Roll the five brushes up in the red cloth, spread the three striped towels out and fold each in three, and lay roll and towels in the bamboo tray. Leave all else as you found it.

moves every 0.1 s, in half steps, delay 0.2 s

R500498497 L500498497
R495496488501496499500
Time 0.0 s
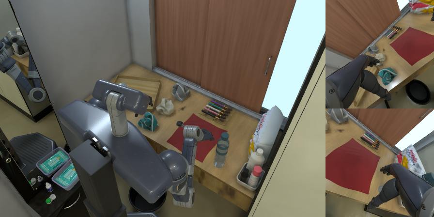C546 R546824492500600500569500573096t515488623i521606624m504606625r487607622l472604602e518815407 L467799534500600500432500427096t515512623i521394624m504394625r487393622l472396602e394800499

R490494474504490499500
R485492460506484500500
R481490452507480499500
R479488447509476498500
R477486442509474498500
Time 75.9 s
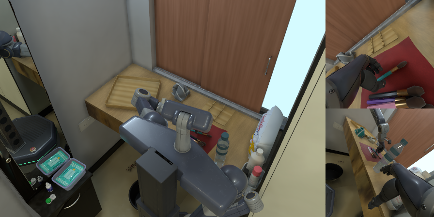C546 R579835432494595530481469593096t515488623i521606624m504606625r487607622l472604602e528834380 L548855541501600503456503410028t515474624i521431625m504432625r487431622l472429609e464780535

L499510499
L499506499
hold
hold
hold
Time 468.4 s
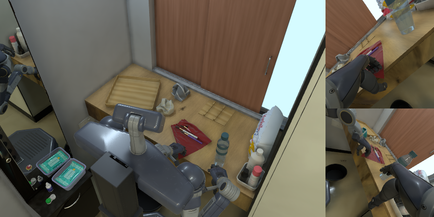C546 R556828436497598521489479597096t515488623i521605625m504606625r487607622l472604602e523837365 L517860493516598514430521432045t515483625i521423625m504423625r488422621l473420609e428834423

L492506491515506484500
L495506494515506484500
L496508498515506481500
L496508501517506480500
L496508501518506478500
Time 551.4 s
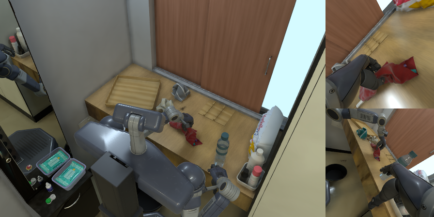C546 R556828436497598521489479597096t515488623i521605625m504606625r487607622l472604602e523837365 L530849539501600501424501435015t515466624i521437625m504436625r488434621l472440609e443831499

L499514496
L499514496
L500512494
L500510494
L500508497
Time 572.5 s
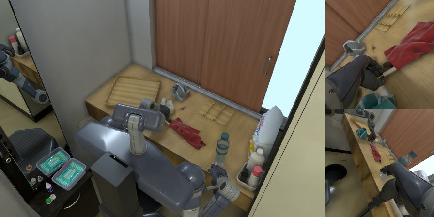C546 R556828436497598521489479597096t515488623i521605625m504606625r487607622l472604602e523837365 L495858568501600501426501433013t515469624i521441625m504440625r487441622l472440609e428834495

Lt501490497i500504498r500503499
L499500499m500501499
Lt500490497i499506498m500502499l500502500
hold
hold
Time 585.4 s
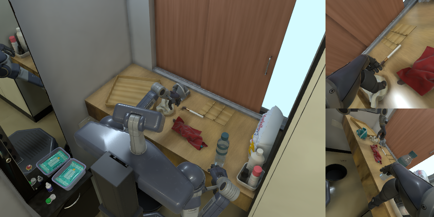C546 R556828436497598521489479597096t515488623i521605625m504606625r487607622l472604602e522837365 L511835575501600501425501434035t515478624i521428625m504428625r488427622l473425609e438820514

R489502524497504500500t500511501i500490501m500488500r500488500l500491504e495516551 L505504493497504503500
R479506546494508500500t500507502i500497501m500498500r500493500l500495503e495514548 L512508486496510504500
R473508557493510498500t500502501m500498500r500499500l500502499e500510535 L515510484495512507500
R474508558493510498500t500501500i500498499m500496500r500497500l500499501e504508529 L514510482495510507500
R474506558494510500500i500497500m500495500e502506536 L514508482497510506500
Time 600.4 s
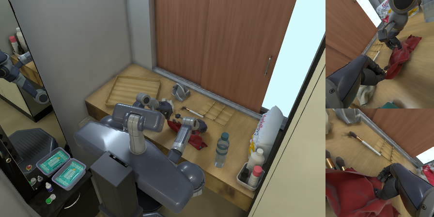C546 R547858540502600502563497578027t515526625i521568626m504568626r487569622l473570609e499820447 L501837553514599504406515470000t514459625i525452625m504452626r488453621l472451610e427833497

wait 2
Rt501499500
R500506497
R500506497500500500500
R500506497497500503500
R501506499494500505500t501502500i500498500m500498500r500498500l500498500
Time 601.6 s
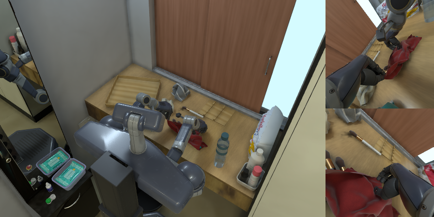C546 R547858540499600500563500578013t516535622i521562624m504564624r487562622l472564609e499818448 L501838553514599504406514470000t514459625i525452625m504452626r488453621l472451610e427833497

R497502494t500505499i500495499m500497500r500497500l500497500
R497502494m500497500r500497500l500497500
R497502494t500506498i499494498m500497499r500497500l500497500
R497502494t501506498i499493499m500497500r500497500l500497500
R498502491i499494499r500497500l500497500
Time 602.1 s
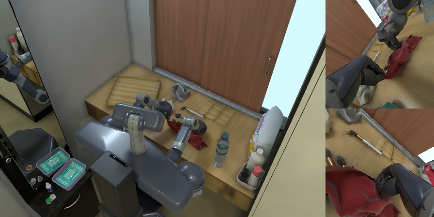C546 R546859540499600500563501578000t516547620i521556623m504557623r487558622l472560609e499819448 L501837553514599504406515470000t514459625i525452625m504452626r488453621l472451610e427833497

R498502491t501506498m500498500
R496504493t502507497i500492497m500497499r500497500l500497500
R497504494t502508497
Rr500498500
Rm500498500
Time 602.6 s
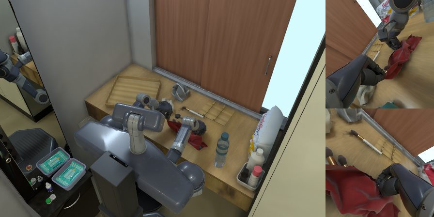C546 R545858539499600500563500578000t515547620i521555624m504554623r487554622l472556609e498819447 L501837553514599504406515470000t514459625i525452625m504452626r488453621l472451610e427833497

Ri499491497r500499500
Rl500499500
R499502496t502508497m500498499
R499496490m500497499r500499500
R499488487
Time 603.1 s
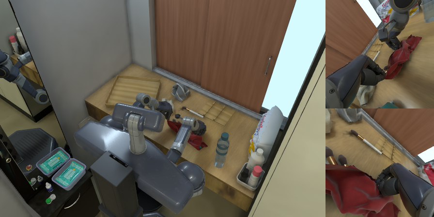C546 R545858539499600500563500578000t515547620i521555624m504553624r487552622l472554609e498819447 L501837553514599504406515470000t514459625i525452625m504452626r488453621l472451610e427833497

R502480487t502509496i500490496l501499500
R502476487r500499500
R501476489
R501478489l500499500
R502478490
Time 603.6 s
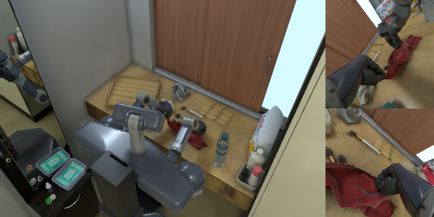C546 R545855536499600499563501578000t515548620i521555625m504552623r487551622l473553609e497819446 L501837553514599504406514470000t514459625i525452625m504452626r488453621l472451610e427833497

R503478489t500493505i499497501m500499502r500496500l500496500
R502478487
R501480489t500495503i500496500r500501500l500500499
R500486492t501503499i500495498m500498499l500503500
Rt502513495i499491497m501496498
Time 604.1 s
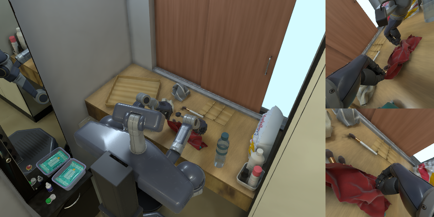C546 R546849534499600499563501578000t515542624i521554626m504551625r487547622l473549609e496819446 L501837553514599504406514470000t514459625i525452625m504452626r488453621l472451610e427833497

Rt501511496i499493497
Rt501503499i500497499m500499500
R500498497
Rt501502499
Rt500502499
hold
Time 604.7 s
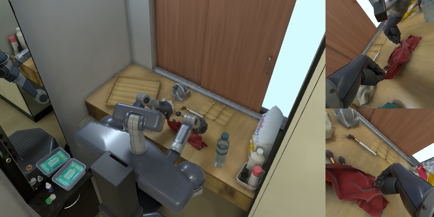C546 R546847533499600499563501578000t515543624i522553626m504550625r487551622l472553609e496819446 L501838553514599504406514470000t514459625i525452625m504452626r488453621l472451610e427833497

hold
hold
hold
hold
Rt501503499
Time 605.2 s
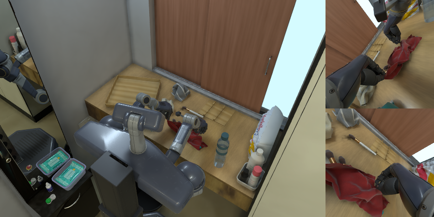C546 R546847533499600499563501578000t515543624i522553626m504550625r487551622l472553609e496819446 L501838553514599504406514470000t514459625i525452625m504452626r488453621l472451610e427833497

hold
hold
hold
hold
hold
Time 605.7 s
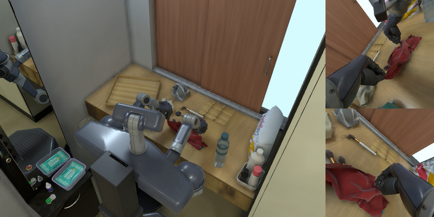C546 R546848533499600499563501578000t515543624i522553626m504550625r487551622l472553609e496819446 L501838553514599504406514470000t514459625i525452625m504452626r488453621l472451610e427833497

hold
hold
hold
hold
hold
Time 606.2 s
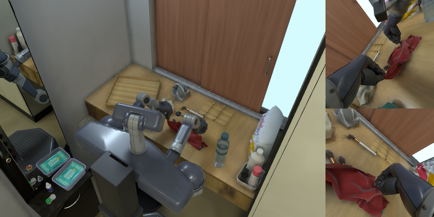C546 R546848533499600499563501578000t515543624i522553626m504550625r487551622l472553609e496819446 L501838553514599504406514470000t514459625i525452625m504452626r488453621l472451610e427833497

hold
hold
hold
hold
hold
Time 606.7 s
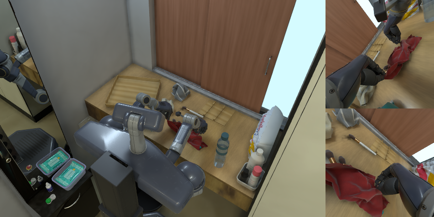C546 R546848533499600499563501578000t515543624i522553626m504550625r487551622l472553609e496819446 L501838553514599504406514470000t514459625i525452625m504452626r488453621l472451610e427833497

hold
hold
hold
hold
hold
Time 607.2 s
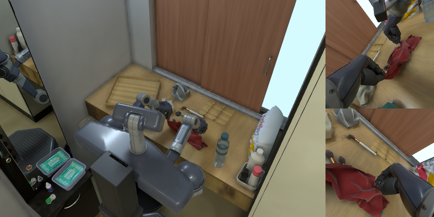C546 R546848533499600499563501578000t515543624i522553626m504550625r487551622l472553609e496819446 L501838553514599504406514470000t514459625i525452625m504452626r488453621l472451610e427833497

hold
hold
hold
hold
hold
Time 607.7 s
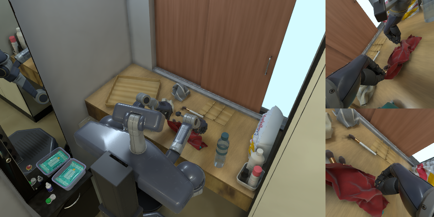C546 R546848533499600499563501578000t515543624i522553626m504550625r487551622l472553609e496819446 L501838553514599504406514470000t514459625i525452625m504452626r488453621l472451610e427833497

hold
hold
hold
hold
hold
hold
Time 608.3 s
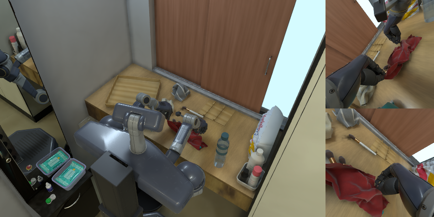C546 R546848533499600499563501578000t515543624i522553626m504550625r487551622l472553609e496819446 L501838553514599504406514470000t514459625i525452625m504452626r488453621l472451610e427833497

hold
hold
hold
hold
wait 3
R500496494 L500496497
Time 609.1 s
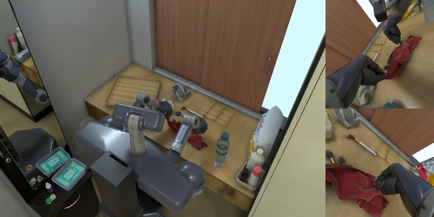C546 R546848533499600499563501578000t515543624i522553626m504550625r487551622l472553609e496819446 L501838553514599504406514470000t514459625i525452625m504452626r488453621l472451610e427833497

R502484482t500501500i499498499m500501500r500502500l500502500 L504488499501498499500
R504472469t500495500i500504500m500507500r500507500l500506500 L510480499502496496500
R506468462501500499500t500489501i500512501m500514502r501507499l500508500 L510476499502496496500
R506470459t500495501i500504500m500505501r500504500l500505500 L510476499502496496500
R506476459t500490501i500509500m500509500r500509500l500507500 L510476499502496496500
R506482459t500485500i500513499m500512499r500515500l500512500 L510474499502494496500
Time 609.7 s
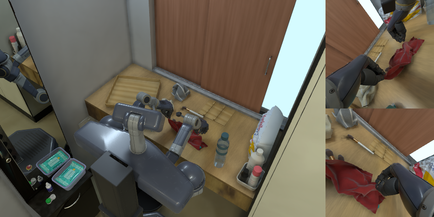C546 R547843528500600500563500578003t515539624i521556626m504557625r488556622l472558609e495820444 L502834553516599505407517468000t514459625i525452625m504452626r488453621l472451610e428832498

R506486456t500485500i500514500r500513500 L511474501503494494500
R507490454m500510500r500510500l501510500 L511476501503496494500
R507492454r500505500l500507500 L511474501503496494500
R508492455 L514472501503496494500
R508490455 L516472499502496493500
